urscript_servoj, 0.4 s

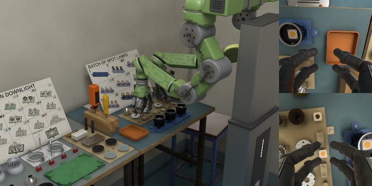R joints -25 -18 79 28 127 119 -11, 449 -88 83, -4 -26 -97, -100 9 2, 17, tips 18 -17 146, 18 17 147, -18 16 146, -18 -16 147. L joints -2 -37 63 81 52 -137 -36, 391 186 115, 0 0 -100, 0 100 0, 29, tips 18 23 147, 18 -23 147, -18 -23 147, -18 23 147. Torso joints 794. Base. Camera -807 1560 995, 61 -69 -39, -75 -66 0
servoj([-0.4331, -0.3188, 1.3798, 0.4830, 2.2134, 2.0795, -0.1974]) # right
rq_move(220) # right
set_thumb([0.018, -0.017, 0.146]) # right
set_index([0.018, 0.017, 0.147]) # right
set_middle([-0.018, 0.016, 0.146]) # right
set_ring([-0.018, -0.016, 0.147]) # right
servoj([-0.0374, -0.6379, 1.1012, 1.4096, 0.9006, -2.3857, -0.6304]) # left
rq_move(196) # left
set_thumb([0.018, 0.023, 0.147]) # left
set_index([0.018, -0.023, 0.147]) # left
set_middle([-0.018, -0.023, 0.147]) # left
set_ring([-0.018, 0.023, 0.147]) # left
set_torso([0.794])
set_base([0.000, 0.000, 0.0000])

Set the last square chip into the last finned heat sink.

servoj([-0.4352, -0.2924, 1.3035, 0.4883, 2.2638, 1.9609, -0.2270]) # right
set_thumb([0.018, -0.017, 0.147]) # right
set_index([0.018, 0.016, 0.147]) # right
set_middle([-0.018, 0.017, 0.147]) # right
set_ring([-0.018, -0.017, 0.146]) # right
servoj([-0.0371, -0.6390, 1.1037, 1.4085, 0.9025, -2.3879, -0.6286]) # left
set_thumb([0.018, 0.022, 0.146]) # left
